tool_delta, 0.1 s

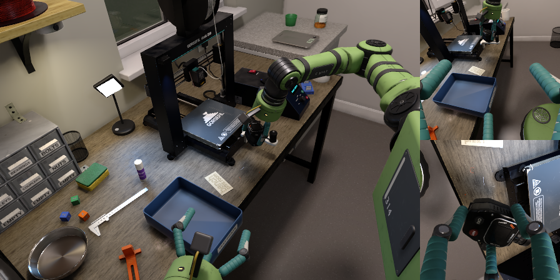R 101 595 709, -25 95 17, -90 -29 31, 63. L -24 466 289, 30 24 92, 93 -30 -22, 102. Camera 1511, -5 65 75, 100 7 0

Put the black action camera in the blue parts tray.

R559539511483501506496 L500500500
